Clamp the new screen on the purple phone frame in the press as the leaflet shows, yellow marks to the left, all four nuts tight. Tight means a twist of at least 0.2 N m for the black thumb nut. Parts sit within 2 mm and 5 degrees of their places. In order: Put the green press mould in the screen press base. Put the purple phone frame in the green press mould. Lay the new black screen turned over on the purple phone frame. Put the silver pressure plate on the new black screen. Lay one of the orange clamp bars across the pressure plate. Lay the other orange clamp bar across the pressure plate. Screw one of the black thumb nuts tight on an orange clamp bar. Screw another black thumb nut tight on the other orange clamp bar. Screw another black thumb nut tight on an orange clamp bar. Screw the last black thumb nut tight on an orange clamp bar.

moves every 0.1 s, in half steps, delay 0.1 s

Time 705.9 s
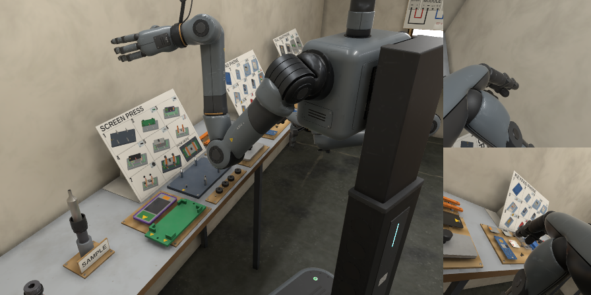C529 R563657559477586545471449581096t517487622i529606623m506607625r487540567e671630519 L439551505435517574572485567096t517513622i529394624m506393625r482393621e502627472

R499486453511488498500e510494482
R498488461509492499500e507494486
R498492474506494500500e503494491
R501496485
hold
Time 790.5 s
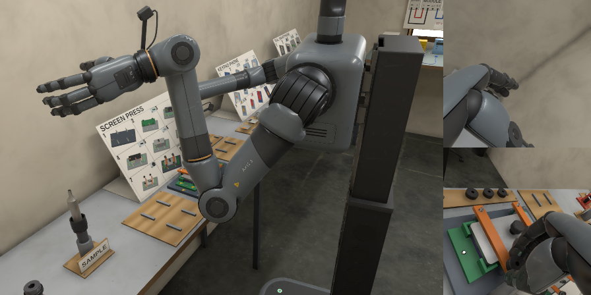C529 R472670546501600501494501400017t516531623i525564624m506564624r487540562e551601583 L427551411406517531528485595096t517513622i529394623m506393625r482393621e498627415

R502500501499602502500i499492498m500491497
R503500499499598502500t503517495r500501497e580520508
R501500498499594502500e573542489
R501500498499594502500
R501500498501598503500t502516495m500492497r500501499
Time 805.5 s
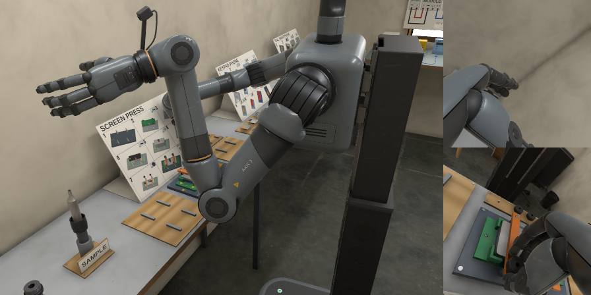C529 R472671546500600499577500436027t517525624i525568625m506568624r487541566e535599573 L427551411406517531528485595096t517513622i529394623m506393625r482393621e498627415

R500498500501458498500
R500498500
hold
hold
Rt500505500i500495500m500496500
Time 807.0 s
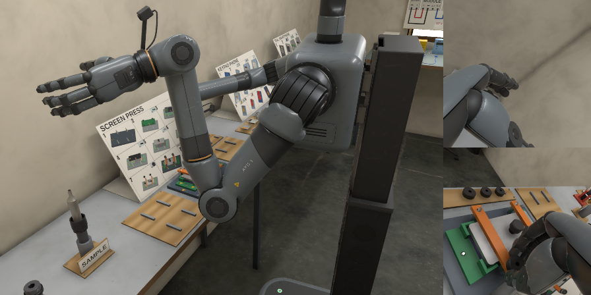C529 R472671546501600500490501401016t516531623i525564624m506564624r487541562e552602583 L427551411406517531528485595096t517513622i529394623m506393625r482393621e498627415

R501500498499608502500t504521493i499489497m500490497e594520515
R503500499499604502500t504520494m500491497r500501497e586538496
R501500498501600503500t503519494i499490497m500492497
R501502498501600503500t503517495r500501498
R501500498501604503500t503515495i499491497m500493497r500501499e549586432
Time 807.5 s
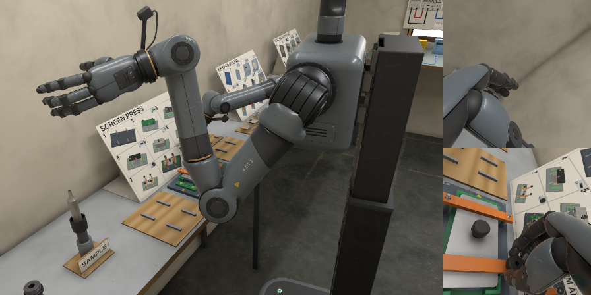C529 R472670546501600500411501454017t517531623i525564625m506564624r487542558e575609585 L427551411406517531528485595096t517513622i529394623m506393625r482393621e498627415

R499500497501606503500t503514496r500501499
R498500499502610501500
R498500499502612501500t503516495
R500500500504614501500m500493497e460556400
R500500500504612501500t502517494i499491497
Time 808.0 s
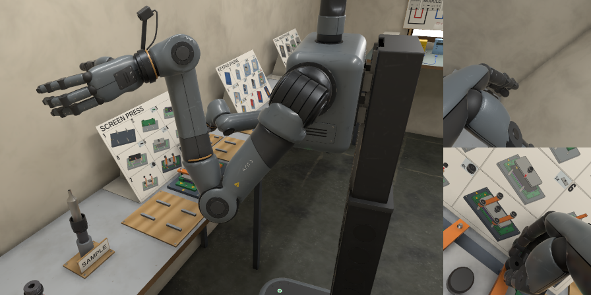C529 R471670546500600498421501562017t517530623i525564624m506563624r486543557e577634557 L427551411406517531528485595096t517513622i529394623m506393625r482393621e498627415

R499500502503612499500t502518494i499490497e426526407
R500498500503588499500m500492497e434508439
R500498500503544499500t503520494i499489497
Rt503520493
hold
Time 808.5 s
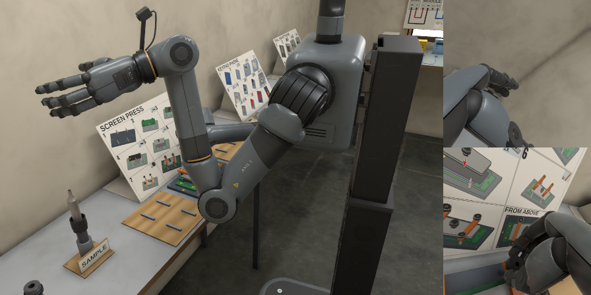C529 R471670546500600499472501596017t517530623i525564624m506563624r486543557e565637544 L427551411406517531528485595096t517513622i529394623m506393625r482393621e498627415

hold
R501500503502498501500t501510497i500494498m500496498
R501500503502494501500t500499500i500499500m500499500
R501498503500478500500t500499500i500501500m500501500
R502500501498456499500t500499500i500502500m500502500
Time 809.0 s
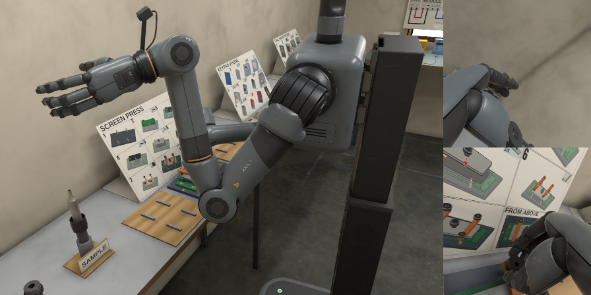C529 R471670546499600500468500595019t517528623i525564625m506564624r486543557e566637544 L427551411406517531528485595096t517513622i529394623m506393625r482393621e498627415

R502500501500426500500t500499500i500502500m500503500
R502500501501402498500i500503500m500503500e559472588
R502500501501390498500t499499500i500502500
R503500499498388499500
R501500498497388501500e525426601
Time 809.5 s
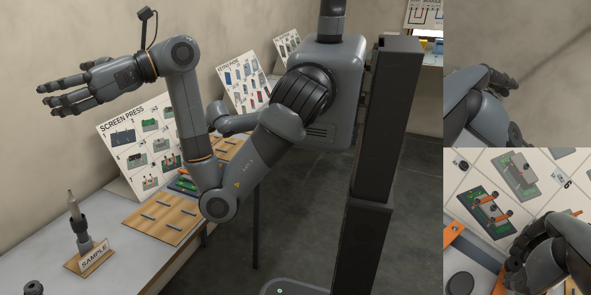C529 R472671546501600501405501532025t517526623i525568625m506567624r486543557e580628567 L427551411406517531529485595096t517513622i529394623m506393625r482393621e498627415

R501498498497386501500r500499503
R502498501496392499500m500501500r500499505
R499496502496400499500r500498506e458412566
R499498504498406499500r500499505
R499498502498406499500t500499500r500499504
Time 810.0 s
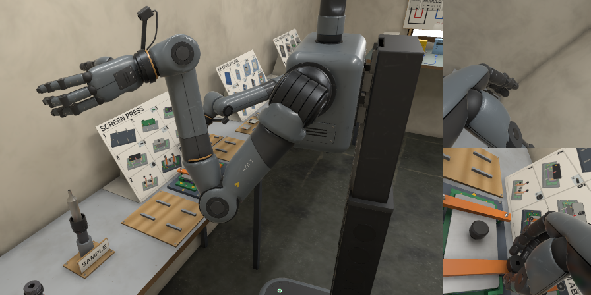C529 R472671546501600501422501438026t517526623i525568625m506568624r487541563e573605588 L427551411406517531528485595096t517513622i529394623m506393625r482393621e498627415

R500496500498402499500e430474499
R498496499496396499500
R499498497497390497500
R499498497499388497500
R499498497499386497500r500500501
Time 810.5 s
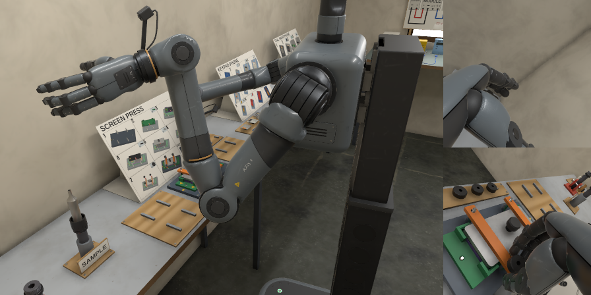C529 R472671546500600501498501400027t516525623i525568625m506568624r487540565e556601585 L427551411406517531528485595096t517513622i529394623m506393625r482393621e498627415

R499498497499386497500
R499498497501388498500
R501498498501386498500
R500498500501406498500e447482458
R498498499501448498500
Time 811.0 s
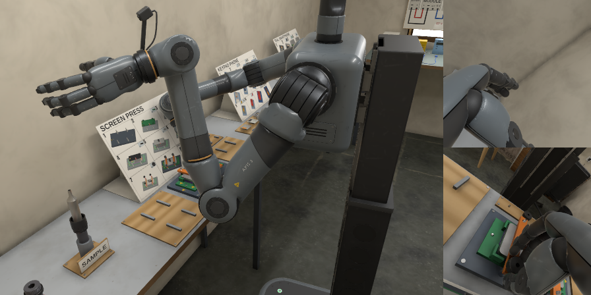C529 R472671546500600499589500455027t516525623i525568625m506568624r487540566e530597569 L427551411406517531528485595096t517513622i529394623m506393625r482393621e498627415

hold
hold
Rt500501500i500498500r500500501
R501500498502506501500t500505500i500495500m500496500
R501500498502522501500
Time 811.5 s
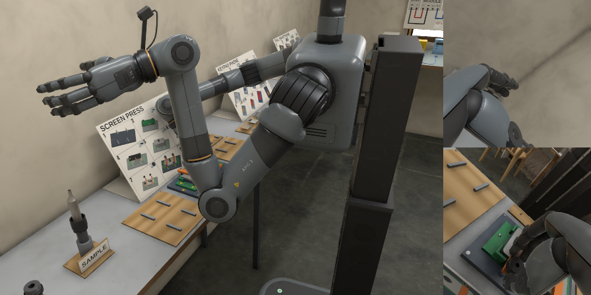C529 R471671546501600500592500460024t517526623i525566625m506567624r487540567e529597568 L427551411406517531528485595096t517513622i529394623m506393625r482393621e498627415

R502500501499542502500t500501500i500496500m500496500
R502500501499572502500i500499500m500501501
R502500501500598500500t502511497i500495498m500496498r500500498
R502500501497608501500t503522493i499489496m500491496r500500497e576512556
R502500501499612502500t504528490i499486495m500488495
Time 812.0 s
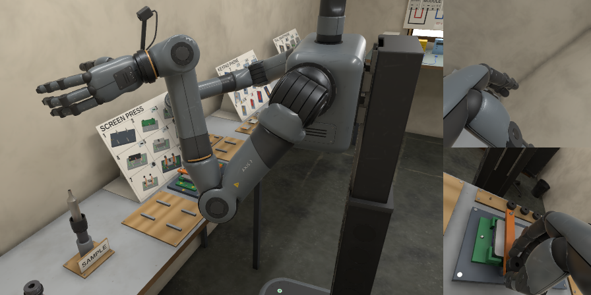C529 R472671546500600501542500409018t516529623i525563624m506564624r487540565e542600578 L427551411406517531528485595096t517513622i529394623m506393625r482393621e498627415

R503498499499612502500r500500497
R502498501499612502500i499486495m500488495r500500497
R500498500499610502500t504525491r500500497
R500500500499606502500t503522492i499487496m500489496r500500497e592516517
R500500500499602504500t503521493m500490496r500500497e583534499
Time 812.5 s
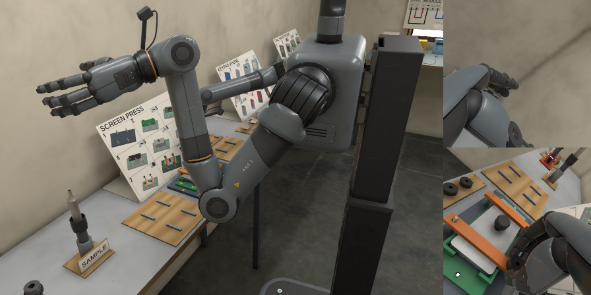C529 R472671546502600501450501413016t516531623i525563624m506564624r487540561e563602587 L427551411406517531528485595096t517513622i529394623m506393625r482393621e498627415

R500500500499600504500t503520493i499488496m500491496
R500500500501600503500t503518494i499489497m500491497r500501498e560568459
R500500500502602501500m500492497r500501498
R498500499501606503500t502517495
R498500499503610503500t502516495r500501499
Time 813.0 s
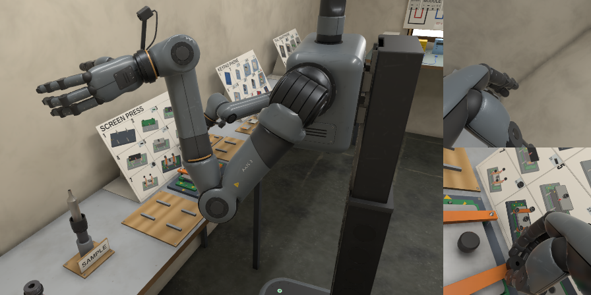C529 R472671546501600499400501503017t516530623i525564625m506564624r487541557e581622575 L427551411406517531528485595096t517513622i529394623m506393625r482393621e498627415

R499500502504612501500t502516495i499490497m500493497
R499500502503614499500r500502499e458558399
R499500502503614499500
R499498502503612499500
R501498503502586501500 L501500504
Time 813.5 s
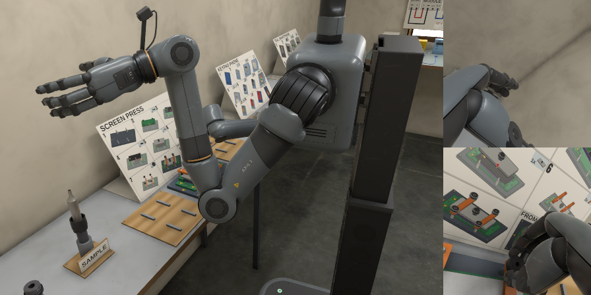C529 R471671546500600499455501589017t515530623i525563625m506564624r486543556e569637547 L427551411406517531528485595096t517513622i529394623m506393625r482393621e498627415

R504498501502540501500
R506498502503510499500
L506496502
hold
R505498504500496500500t503509498i500495499m500496499
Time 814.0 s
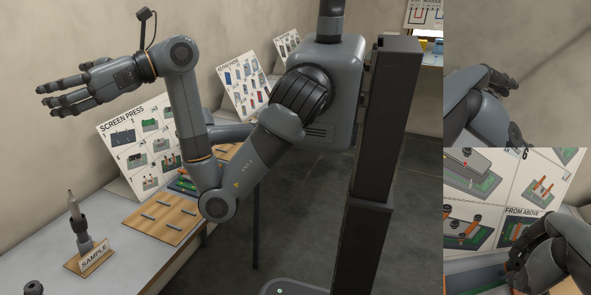C529 R471671546499600500471500596018t514530623i525563625m506565624r486543556e566637542 L427551411406517531528485595096t517513622i529394623m506393625r482393621e498627415

R505498504500490500500t500499500i500499500m500499500
R505498504500464500500i500501500m500501500e525494538
R503498503501428498500t500499500i500502500m500502500
R504498501501406498500t500499500i500502500m500503500
R503500499498398499500m500501500e558466590
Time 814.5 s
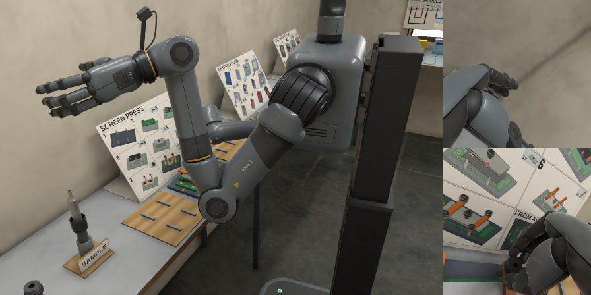C529 R471670546500600501439500579023t514526623i525565625m506566624r486543556e571636550 L427551411406517531528485595096t517513622i529394623m506393625r482393621e498627415

R501500496498396499500 L500500500
R501500496498394499500
R501498496497394501500
R501496496497396501500i500499499 L501500498
R503496499497420501500
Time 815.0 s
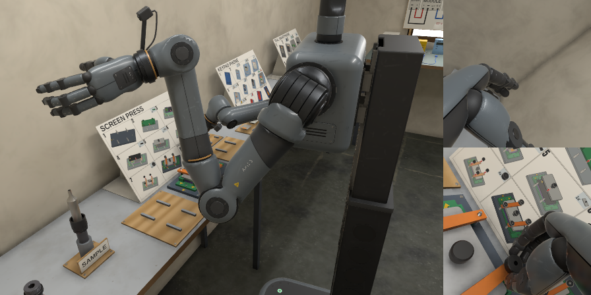C529 R472671546501600501401501485024t514526623i525566625m506567624r486543556e580619578 L427551411406517531528485595096t517513622i529394623m506393625r482393621e498627415

R502496501497462501500
R501498498497488501500
R501498496
hold
hold
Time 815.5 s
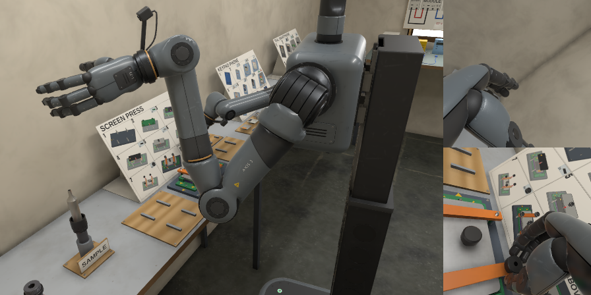C529 R471670546500600500405500468024t514526623i525566624m506567624r486543556e579614582 L427551411406517531528485595096t517513622i529394623m506393625r482393621e498627415

R501500498498498499500t503503500i500498500m500498500r501497511
R501500496496498499500t503505500i500501500m500496500
Rm500496500
R501498498500504500500t501504499i500498499m500499499r500500502
R501500498500526500500t502515495i499492498m500494497r500500498
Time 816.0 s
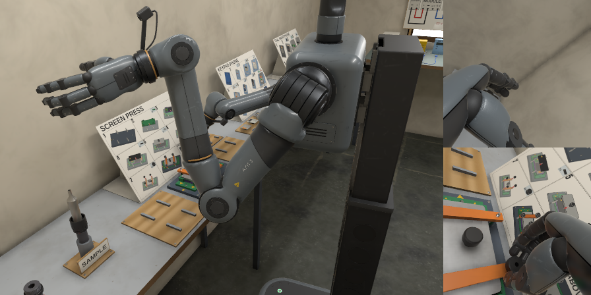C529 R472670546500600499405500468021t516528624i525567624m506565625r487540567e579614582 L427551411406517531528485595096t517513622i529394623m506393625r482393621e498627415

R501500498500550500500t503524492i499488497m500489495r500500497
R499498497500560500500t504528489i499487496m500487494r500500497
R499498497500562500500t505526490r500500497
R498498499502562501500t507527490i499488496m500486494r500500497e498542451
R497498501502562501500r500500497
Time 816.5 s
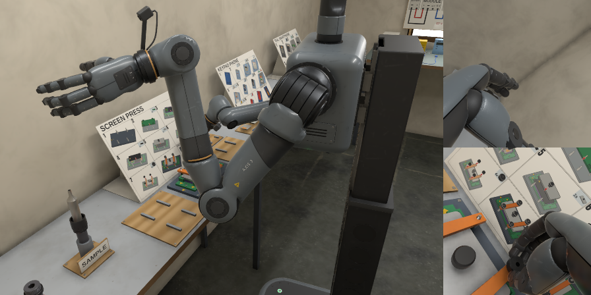C529 R472670545500600498401501515016t512531622i525563624m506565624r487540563e582624572 L427551411406517531528485595096t517513622i529394623m506393625r482393621e498627415

R497498501502562501500t509527490i499489497r500500497
R499498502502558501500
R499498502502536501500t512527489r500501497
R501498504500514500500 L501500503
R502498505500504500500
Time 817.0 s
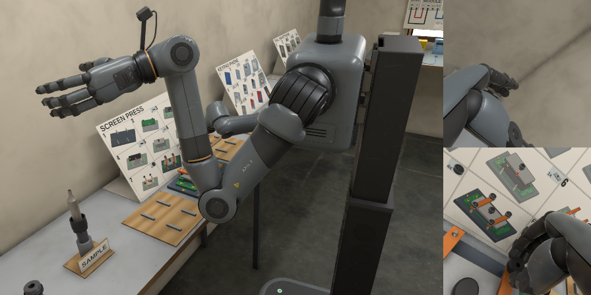C529 R471670545499600499417500556016t510531622i525562624m506565624r487541558e578633560 L427551411406517531528485595096t517513622i529394623m506393625r482393621e498627415

Rt513528489m500485494r500501499
Rt510521493i499492497m500489496 L501498503
R502500505501494498500t503507498i500497499m500496499
R502500505503482499500t499500500i500501500m500501500r500499501
R502500505503450499500t499499500i500501500m500501500
